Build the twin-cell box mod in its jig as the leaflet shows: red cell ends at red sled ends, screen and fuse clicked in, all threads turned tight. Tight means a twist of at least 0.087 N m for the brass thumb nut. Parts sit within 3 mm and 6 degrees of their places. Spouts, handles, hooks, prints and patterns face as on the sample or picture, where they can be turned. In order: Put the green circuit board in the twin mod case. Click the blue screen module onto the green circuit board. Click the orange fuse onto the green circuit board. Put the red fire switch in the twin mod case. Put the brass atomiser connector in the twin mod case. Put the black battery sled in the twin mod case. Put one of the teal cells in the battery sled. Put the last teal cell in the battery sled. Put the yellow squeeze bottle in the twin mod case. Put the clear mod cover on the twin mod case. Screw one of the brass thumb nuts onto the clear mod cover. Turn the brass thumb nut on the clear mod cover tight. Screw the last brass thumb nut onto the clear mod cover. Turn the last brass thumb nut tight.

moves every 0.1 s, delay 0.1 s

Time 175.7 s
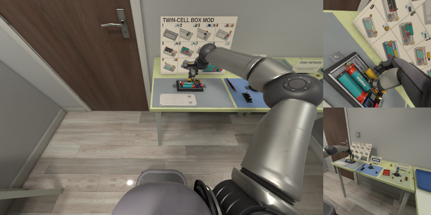C555 R542605375500598482499518598012t513527604i520551606m505551606r492536548e572546292

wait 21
Rt500509498i499495499
hold
hold
hold
hold
R499499499500499501500
R499498499500497502500
R500498499
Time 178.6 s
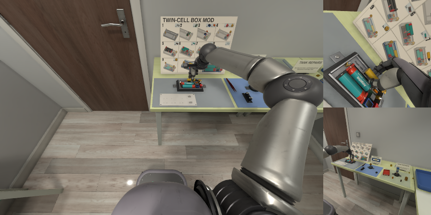C555 R542605375500598482498518598012t513527605i520552606m505551606r492536548e572546292

R501499499500498501500
R501501499
R500503499
hold
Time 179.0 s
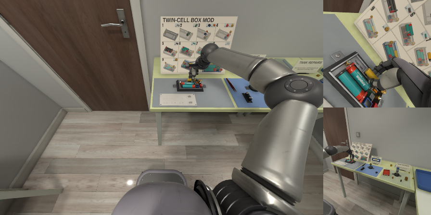C555 R543605375499598482495518598012t513527605i520552606m505551606r492536548e573547291

R499502499
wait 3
Rt500504499i500497499m500497499
Rt500501500i500499500m500499500
Rt500499500i500501500m500501500
Rt500497500i500503500m500503500
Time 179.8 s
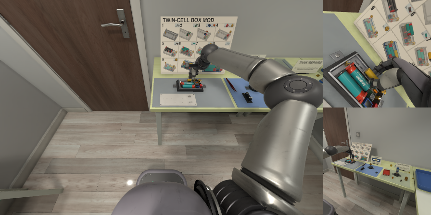C555 R543606376499598483495517598012t513527605i520552606m505552606r492536548e573547291

Rm500503500
Rt500497500
Rt500496501
hold
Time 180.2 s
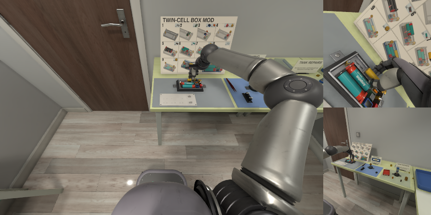C555 R543606376499598482495517598015t513527604i520555606m505555606r492536548e573547291

R499498499t500495501
R499494499t500494501
R499489498502500500500
R500482498507500499500t500493501
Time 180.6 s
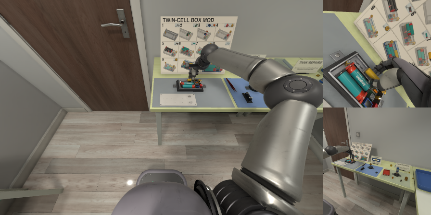C555 R543606375499598482495518598016t513526604i520555606m505555606r492536548e573547291

R502480497511500499500t500498500i500501500r500500501
R503480497514500499500t500502500i500500499r500499504e516490483
R503485497513500499500i500499499r500499505
R501490498t500503500
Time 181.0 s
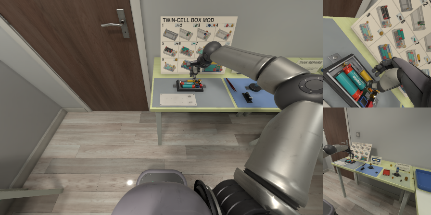C555 R544600375500600492496508600021t513521605i520555606m505555606r492535549e576543288

Rm500499499r500499503
R499498500501500500500r500499502
hold
Rr500500501
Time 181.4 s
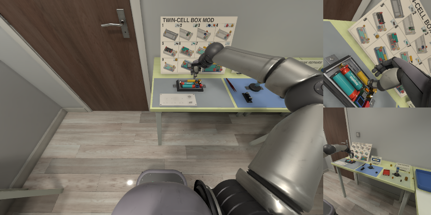C555 R544598375500600500495500600017t513524605i520554605m505554605r492534554e578542285

hold
hold
R506497495500508500500t500493499i500507500m500508500
R512494490500517500500t500485499i500515500m500516500
R520490483501528500500t500477499i500523500m500523500
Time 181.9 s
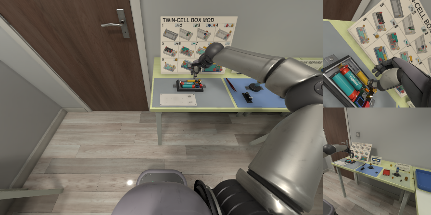C555 R544598375500600500497500600019t513523605i520556605m505555605r492534555e578542285

R524488480501534499500t500474500i500526500m500526500e501482486
R527487478501538499500t500480499i499517500m500519500e500483487
R528487478500539499500t500489499
R528487479500539500500i500502499
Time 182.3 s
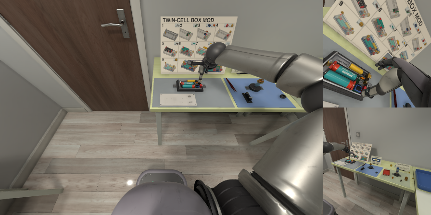C555 R552594369500600501533499594076t513496605i520585606m505584605r492534555e579536280

R527487479500539500500
R527487478500539500500
R527487478500540499500i500501500e494491497
R528487478500540499500
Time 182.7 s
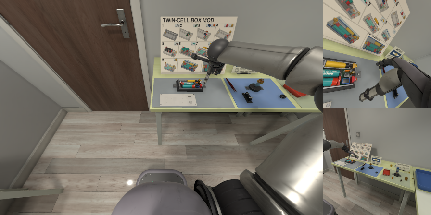C555 R562590362500600501572499570080t513492604i520586605m505587605r492534555e577531277

R528487479500539499500
R527487479500539499500
R526487479500538499500
R523489481500534499500e497499502
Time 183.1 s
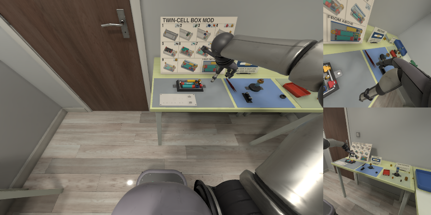C555 R572586355501600501596499529080t513492604i520587605m505587605r492534555e575529277

R519491484500528499500
R512494490500517500500
R506497495500508500500
hold
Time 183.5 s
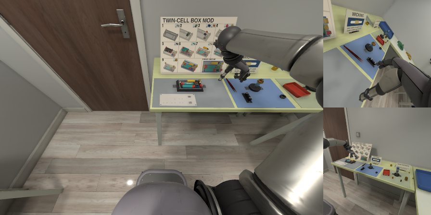C555 R580583349502600500600498494080t513492604i520587605m505587605r492534555e574529277

hold
hold
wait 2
B502496500
B505490500
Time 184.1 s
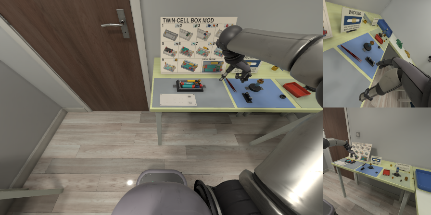C555 R580583349502600500600498492080t513492604i520587605m505587605r492534555e574529277

B510482500
B513474500
B517467500
B520461500
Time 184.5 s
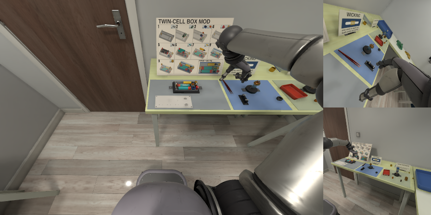C555 R580583349502600500600498492080t513492604i520587605m505587605r492534555e573529277

B524455500
B526449500
B529444500
B531440500
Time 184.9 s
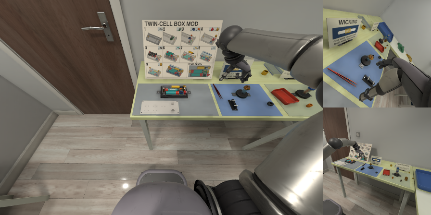C555 R580583349502600500600498492080t513492604i520587605m505587605r492534555e572529276

B532437500
B533435500
B534434500
B535433500
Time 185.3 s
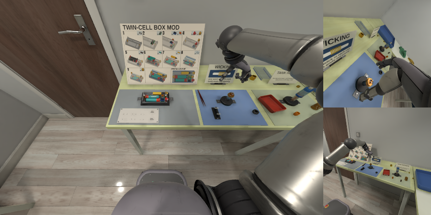C555 R580583349502600500600498493080t513492604i520587605m505587605r492534555e571529276

B535433501
B534434501
B533436500
B531439500
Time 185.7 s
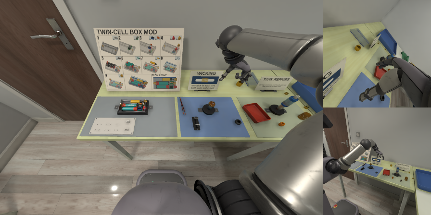C555 R580583349502600500600498493080t513492604i520587605m505587605r492534555e571529275

B529443500
B527448500
B524453500
B521459500
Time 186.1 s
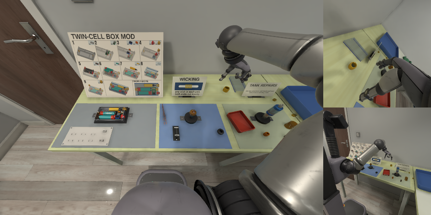C555 R580583349502600500600498493080t513492604i520587605m505587605r492534555e571529276

B518465500
B515472500
B511480500
B506488500
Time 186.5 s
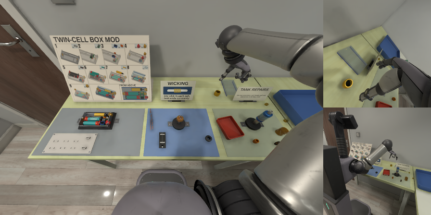C555 R580583349502600500600498493080t513492604i520587605m505587605r492534555e573529276

B502495500
hold
hold
hold
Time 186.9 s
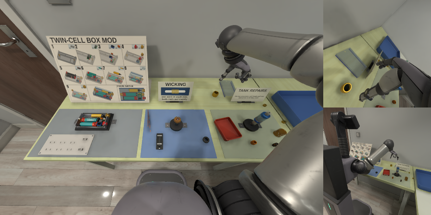C555 R580583349502600500600498493080t513492604i520587605m505587605r492534555e574529277

hold
hold
hold
hold
R497500500500489500500
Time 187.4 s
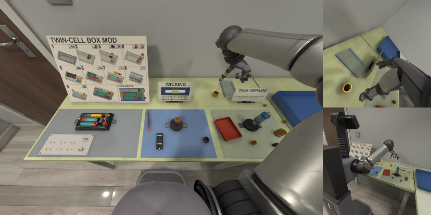C555 R580583349502600500600498493080t513492604i520587605m505587605r492534555e574529277

R494502502500477500500
R492503502500466500500
R491503502500461500500e523503478
R491503503500459500500e526507477
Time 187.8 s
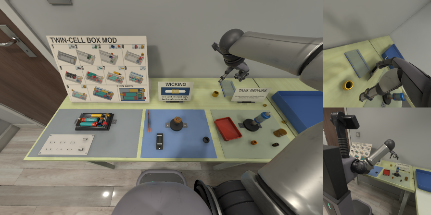C555 R579584350502600500598498519080t513492604i520587605m505587605r492534555e577528274

R491504503500458500500e527511478
R491504503500459500500e526513479
R491504503500459500500e525516480
R491503503500459500500e524518482
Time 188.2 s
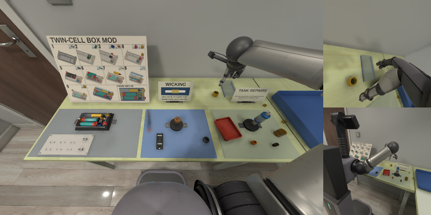C555 R576586351501600501577499564080t513492604i520587605m505587605r492534555e586531267

R491503504501459500500e523521483
R491503503501458500500e521522486
R491504503501458500500e519523489
R491504503500458500500e516522493
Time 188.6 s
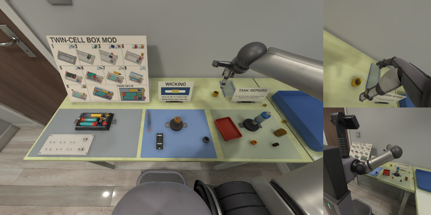C555 R573587352501600502538498593080t513492604i520587605m505587605r492534555e594537261

R491504504500459500500e513522497
R491504504500459500500
R491504504500459500500
R491504503500458500500
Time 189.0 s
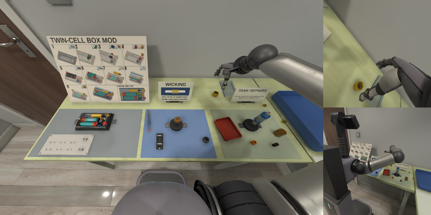C555 R570589354500600502490498599080t513492604i520587605m505587605r492534555e598545259

R491504503501458500500
R491504503501458500500
R491504504501458500500
R491503504500458500500
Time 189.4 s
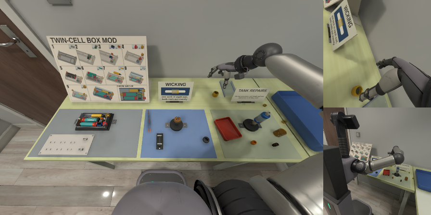C555 R567590355499600501444498583080t513492604i520587605m505587605r492534555e599549263

R490504504500458500500
R490504503501458500500
R491504503501459500500
R491503503501461500500
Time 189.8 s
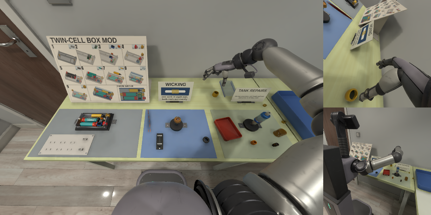C555 R564592356498600501411498546080t513492604i520587605m505587605r492534555e594551273

R492503503500465500500
R494502502500476500500
hold
hold
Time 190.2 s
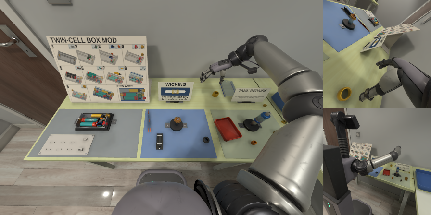C555 R562593357497600500401497510080t513492604i520587605m505587605r492534555e586553284

hold
R499499499
hold
B500493500
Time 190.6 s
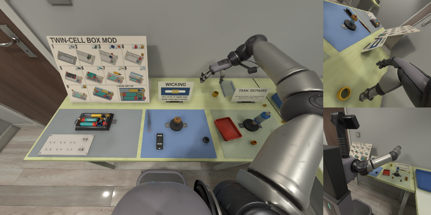C555 R562593357498600500400498509080t513492604i520587605m505587605r492534555e585553285

B500480500
B499465500
B499452500
B499442500
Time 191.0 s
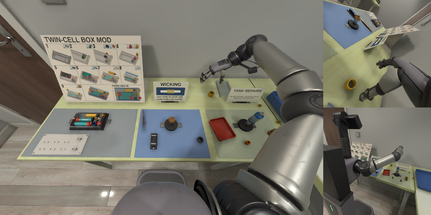C555 R562593357498600500400498509080t513492604i520587605m505587605r492534555e583553285

B499437500
B499436500
B499438500
B499444500
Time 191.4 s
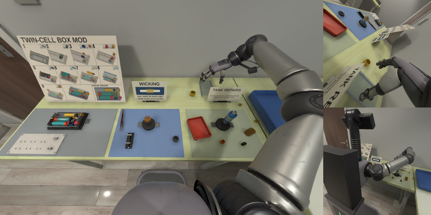C555 R562593357498600500400498509080t513492604i520587605m505587605r492534555e582553285

B499453500
B499466500
B499480500
hold
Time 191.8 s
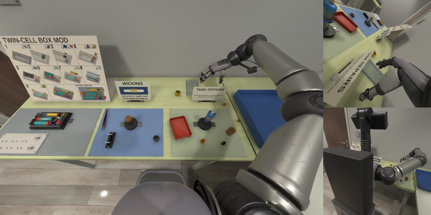C555 R561593357497600500400497509080t513492604i520587605m505587605r492534555e583553285

hold
hold
hold
hold
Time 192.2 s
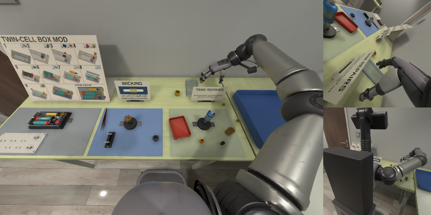C555 R562593357498600500400498509080t513492604i520587605m505587605r492534555e585553285

hold
hold
R493502503
R487507508
R477513516
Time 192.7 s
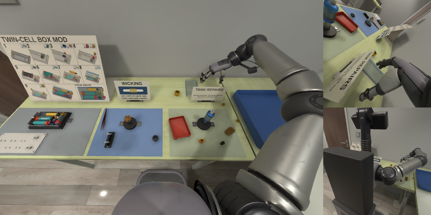C555 R562593357498600500400498509080t513492604i520587605m505587605r492534555e585553285

R470518523
R465521526500500499500
R464522526
R470518522501500499500
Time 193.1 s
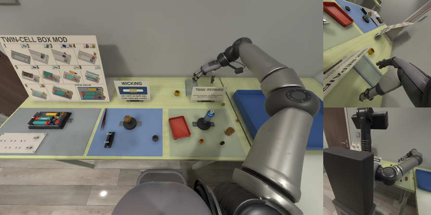C555 R553599364498600500400498509080t513492604i520587605m505587605r492534555e578556292

R477513516
R487507509
hold
hold
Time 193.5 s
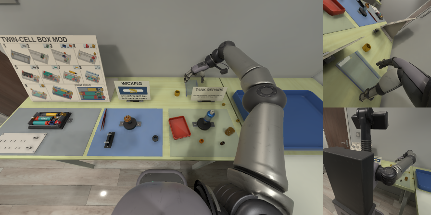C555 R545605371499600500400499509080t513492604i520587605m505587605r492534555e569559298

hold
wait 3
R498502493500500499500
R496505487
R496509483500499499500
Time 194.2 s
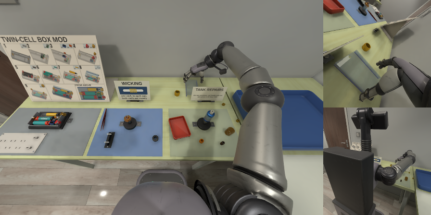C555 R544605371499600500400499509080t513492604i520587605m505587605r492534555e569559298

R496511484
R497512489
R498512494500500499500
R499508498
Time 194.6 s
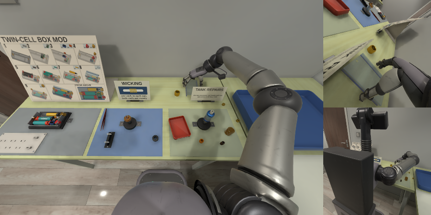C555 R543609366500600500400500508080t513492604i520587605m505587605r492534555e575558294

hold
hold
hold
Rt500507501i500495500m500496500
Ri500494500m500495500
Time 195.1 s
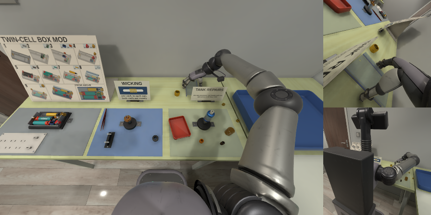C555 R543611365500600500400500508080t513492604i520587605m505587605r492534555e576559294

Rt500506500i500495500m500495500
Rt500504500i500495500m500495500
Rt500504500i500494500m500495500
Rt499500500i500499500m500495500
